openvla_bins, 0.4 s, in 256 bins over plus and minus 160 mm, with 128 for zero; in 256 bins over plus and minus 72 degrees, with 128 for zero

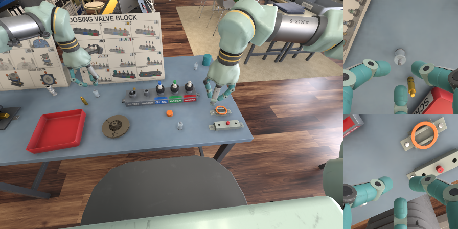R 154 -60 507, 0 61 79, 60 64 -49, 24, tips 0 -20 146, 17 10 147, -17 10 146. L -358 -145 617, 0 61 79, 93 30 -23, 30, tips 0 23 146, 20 -12 147, -20 -12 146. Base. Head -6 52. Camera 488, 0 -61 -79

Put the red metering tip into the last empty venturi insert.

165 160 134 128 128 128 43 128 128 128 128 128 128 128 128 128 128 128 128 128 128 128 55 128 128 128 128 128 128 128 128 128 128 128 128 128 128
